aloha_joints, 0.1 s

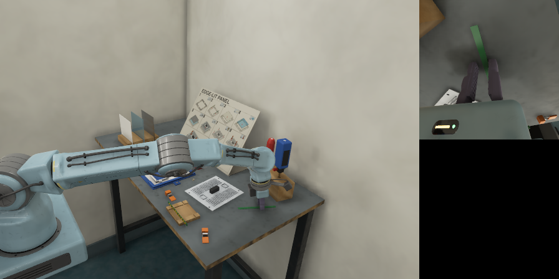R joints 31 78 42 46 -69 71 -168, 756 -223 813, 14 -7 -99, -49 -87 -1, 18. Torso joints 530. Base. Camera 71 -796 1481, 55 72 -43, 81 -59 4
[0.539, 1.360, 0.736, 0.798, -1.208, 1.238, -2.929, 0.26, 0.530, 0.000, 0.000, 0.000]

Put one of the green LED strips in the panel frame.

[0.536, 1.368, 0.734, 0.795, -1.211, 1.225, -2.922, 0.00, 0.529, 0.000, 0.000, 0.000]
